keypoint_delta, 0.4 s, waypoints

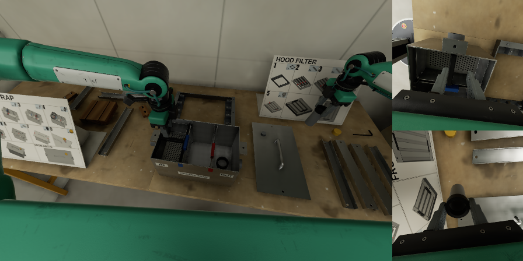R 540 483 469, 1 100 1, -5 1 -100, 45. L -103 447 337, 1 100 0, 18 -1 98, 38. Base. Head 3 53. Camera 638, 0 80 59, 100 0 0

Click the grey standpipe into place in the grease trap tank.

R394452456501501489499500509 L435507595498500491501500508 B500500500
